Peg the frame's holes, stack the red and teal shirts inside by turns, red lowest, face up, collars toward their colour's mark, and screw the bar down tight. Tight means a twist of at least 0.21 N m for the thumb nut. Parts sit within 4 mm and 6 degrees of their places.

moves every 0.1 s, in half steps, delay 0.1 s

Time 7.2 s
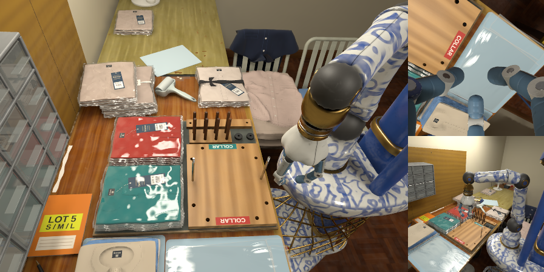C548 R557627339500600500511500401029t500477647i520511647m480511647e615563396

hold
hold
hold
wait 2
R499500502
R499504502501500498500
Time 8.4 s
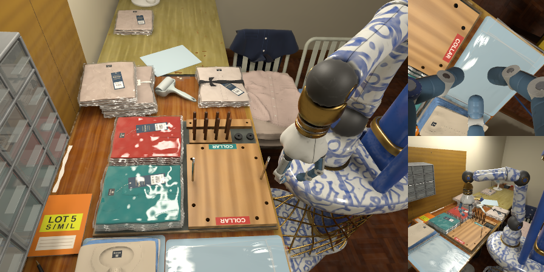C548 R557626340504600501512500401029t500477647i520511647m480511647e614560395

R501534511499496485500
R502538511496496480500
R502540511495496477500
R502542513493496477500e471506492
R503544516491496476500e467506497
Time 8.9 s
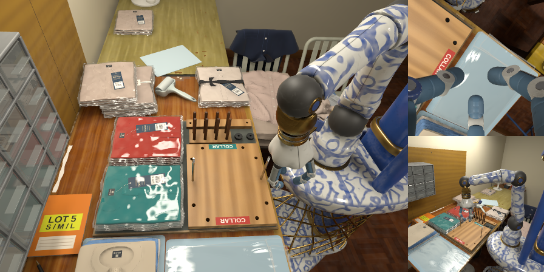C548 R558636343521598499516495401029t500477647i520511647m480511647e609561391

R504546518488498475500e465508497
R506546515484498473500e461508497
R505546516480500472500e458510500
R504544518474502470500e454514505
R505542516470504471500e449516512
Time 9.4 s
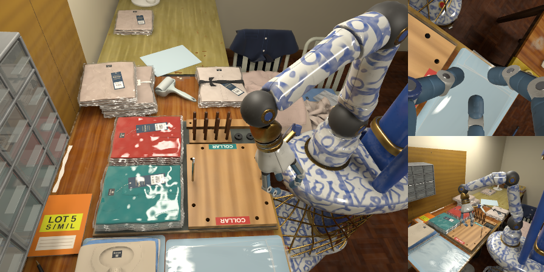C548 R560647346542590489516480403029t500477647i520511647m480511647e599563391

R504538514467508472500e447516520
R499532515462512474500e447518526
R495526513457516477500e448520535
R491520514451520481500e448522546
R485514512448524486500e451524555
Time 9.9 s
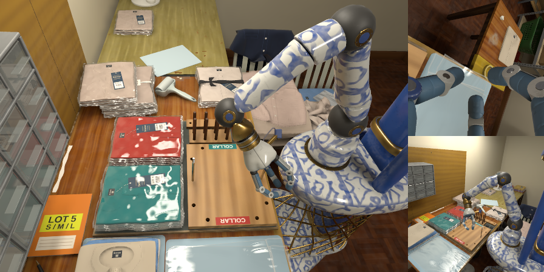C548 R561658349561565455497444417029t500477647i520511647m480511647e585568397

R481506500448528493500e457524563
R481494470453528501500e472520564
R487480439463524509500e491510552
R498466419474518514500e506500538
R507456412482514515500e513494530
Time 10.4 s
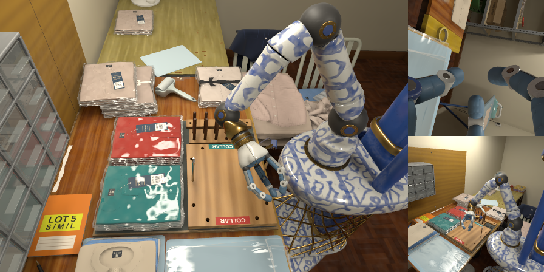C548 R557657343548534419480414452029t500477647i520511647m480511647e575574413

R511450413485512514500e517494529
R515444419487514514500e520494528
R522438425487514514500e524492529
R526434431487514513500e524492529
R533432435490514511500e526492528
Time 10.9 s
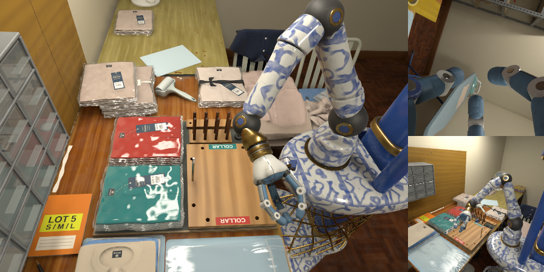C548 R559643320533527410488406467029t500477647i520511647m480511647e580572421

R538432443492512512500e530492529
R546432452494512513500e533492528
R550436458496512511500e535492529
R552444467499516508500e535494529
R536460476504530489500e529498531
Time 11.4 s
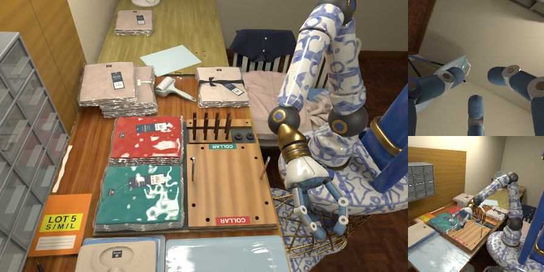C548 R569625305519525405496404474029t500477647i520511647m480511647e589569428

R506492494511546457500e517504529
R483530513518556430500e504508527
R465558534524566407500e495512528
R447566556523576385500
R430554567514582380500
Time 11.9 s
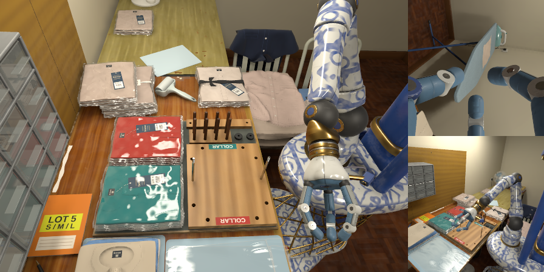C548 R568627306490537408441423476029t500477647i520511647m480511647e593571435

R419534569504582389500e490526541
R420524568498578400500e488530542
R423522571496578408500e493528538
R431524571494580413500e497524535
R439526572493580417500e497524533
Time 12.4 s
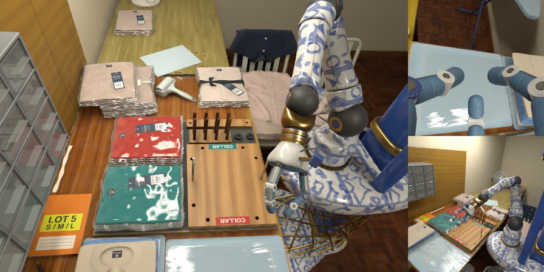C548 R549638323476556421405505532029t500477647i520511647m480511647e590578447

R445526574493580417500e500524532
R455528575491578421500e500524530
R464528574491578423500e502524530
R468528574492576425500e501524528
R476530570494574430500e502526526
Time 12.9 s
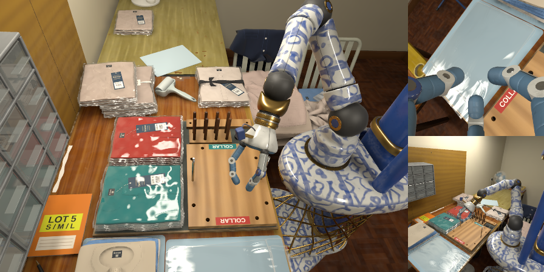C548 R535646346473572436489564576029t500477647i520511647m480511647e589586457

R483530568496574433500e502524524
R488528566494572437500e502524524
R493526563495568439500e503524522
R499524559499564442500e504524520
R502522556500562445500e502522518
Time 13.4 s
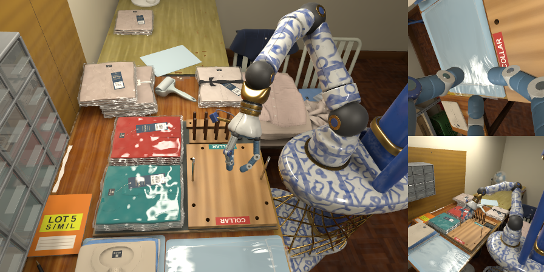C548 R531655365482582446573548548029t500477647i520511647m480511647e590594465

R503522552501560448500e502522518
R505522553502556452500e503520516
R505518553505554455500e506518515
R504516556510552459500e509510511
R502514562512548464500e512506508
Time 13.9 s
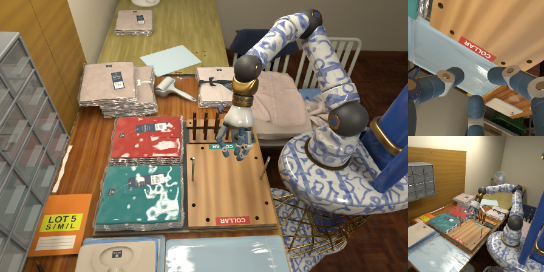C548 R533661381495587452600504497029t500477647i520511647m480511647e592600470

R497510575517548470500e519498506
R494506597525550477500e527488503
R491498618536546483500e535470495
R491490624539540490500e536462487
R493484612538534494500e535462485
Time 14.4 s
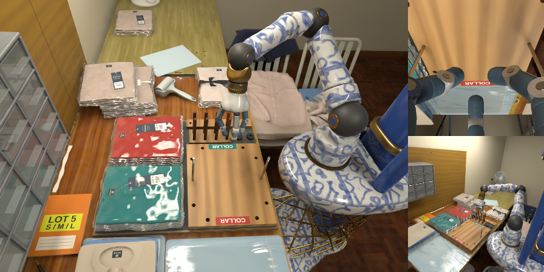C548 R533663401500594466588484455029t500477647i520511647m480511647e599599472

R497480594531526496500e527466484
R501480577526520498500e522472484
R503482558522514499500e517478487
R503486541517510500500e510482489
R500492525511506499500
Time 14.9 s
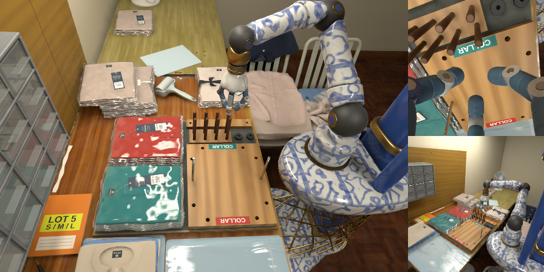C548 R533659430500600496571497429029t500477647i520511647m480511647e606591468

R501496511
hold
hold
R500500500500492500500
R502506501500458500500
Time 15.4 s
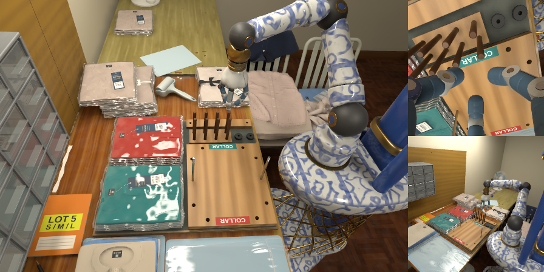C548 R533657433500600500569500427029t500477647i520511647m480511647e607590467

R503514499500420500500
R503516497500402500500e483552532
R501516496500398500500e483556532
R503516499500398500500e484554528
R503516499500398500500e485552526
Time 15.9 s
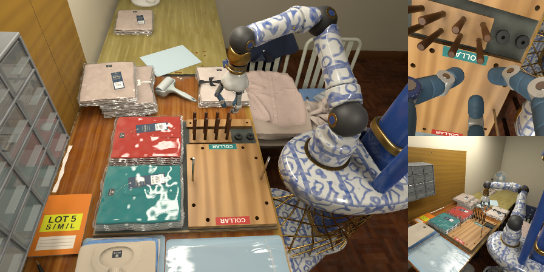C548 R534661433500600500599500488029t500477647i520511647m480511647e604600474

R503518499500398500500e484550522
R503520499500398500500e485550518
R503524499500398500500e485554518
R503530499500402500500e486552516
R503542499500414500500e489550513
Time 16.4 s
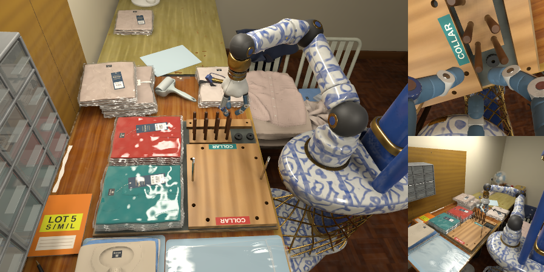C548 R535666433500600500565500576029t500477647i520511647m480511647e600615480

R503548499500432500500e492550512
R501532498500460500500e496530507
hold
hold
hold
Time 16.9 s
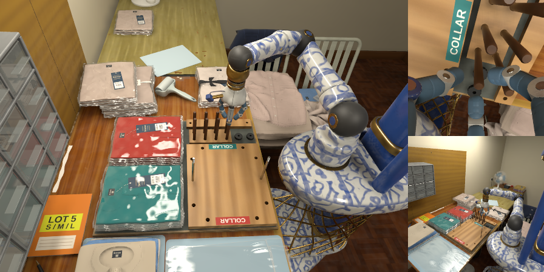C548 R535675432500600500520500598029t500477647i520511647m480511647e598624482

R501510503t500503500i497498500m503498500
R504520506t500505500i495497500m505497500
R504522506499500502500t500505500
R502520505t500505500i495497500m505497500
R501512503t500505500i495497500m505497500
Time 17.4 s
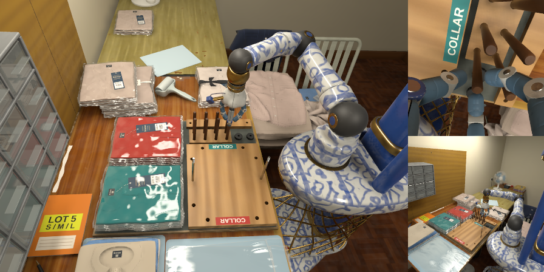C548 R536678433500600500520500598021t500482647i516509647m484509647e599626483

Rt500505500i495497500m505497500
Rt500505500i495497500m505497500
R500500500t500505500i495497500m505497500
Rt500503499i496498498m504498498
Rt500507496i490494494m510494494
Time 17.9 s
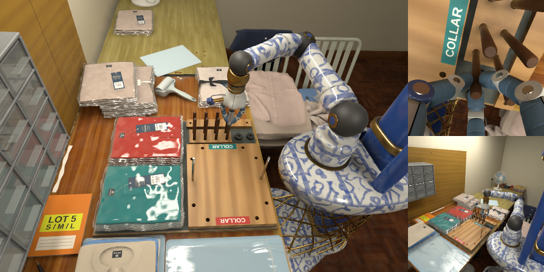C548 R536680434499600500520500598009t500488647i511506648m489506648e600626483

Rt500511493i484491489m516491489
R500494500t500513492i483490488m517490488
R500472500t500512493i484491489m516491489
R499450496e494480494
R490450473
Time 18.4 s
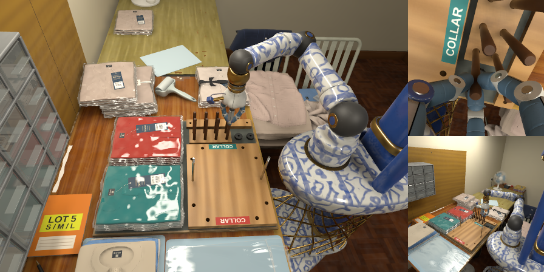C548 R536677434499600500520500598006t500489646i509505646m491505646e600625483

R478462446
R468478421
R461492404e415478452
R458500395e409484444
R459502393e412486436
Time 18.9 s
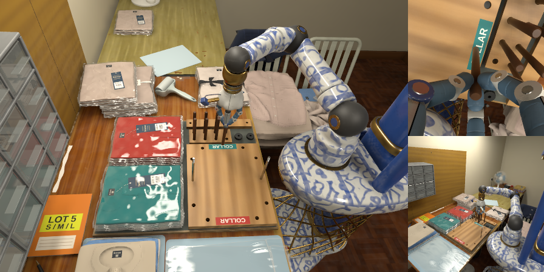C548 R530669420499600500520500598006t500489646i509505646m491505646e585618475

R458500395e416488431
R457500397e422492427
R457500397e428492420
R458502395e434496416
R458502395e438498411
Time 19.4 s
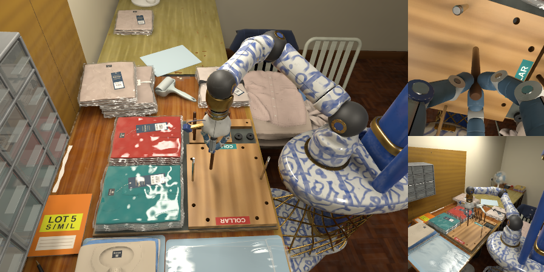C548 R517669389500600500520500598006t500489646i509505646m491505646e562614456

R459502397e445502409
R465512412
R470522433
R483516463
hold
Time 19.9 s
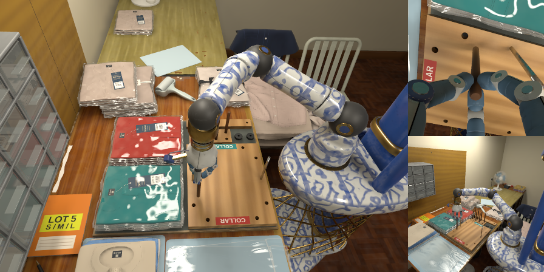C548 R506671364500600500520500598006t500489646i509505646m491505646e548615433

R499500502
hold
hold
hold
R493502485
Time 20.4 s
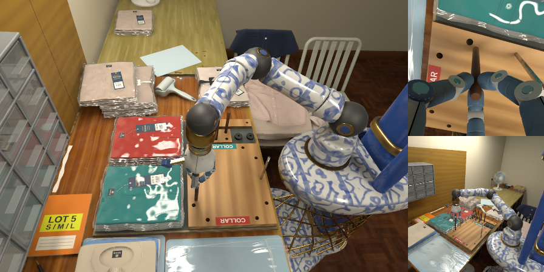C548 R506672362499600500520500598006t500489646i509505646m491505646e547616432

R486506474
R490510480
R498512493
R500514500
R500518500
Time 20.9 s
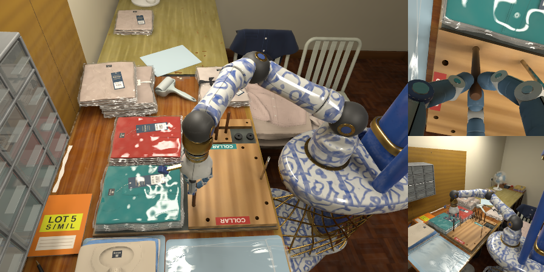C548 R504675359499600500520500598006t500489646i509505646m491505646e546617428

R500520500
R500518500
R500512500
hold
hold
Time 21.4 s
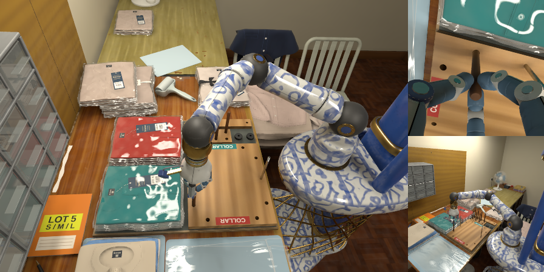C548 R503679359499600500520500598006t500489646i509505646m491505646e545619429

R500500500501500498500t500509496i488493493m512493493
Rt500503499i496498498m504498498
Rt500499500i501500500m499500500
Rt500499500i501501500m499501500
Rt500498500i501501500m499501500
Rt500498500i502501500m498501500
Rt500494500i505503500m495503500
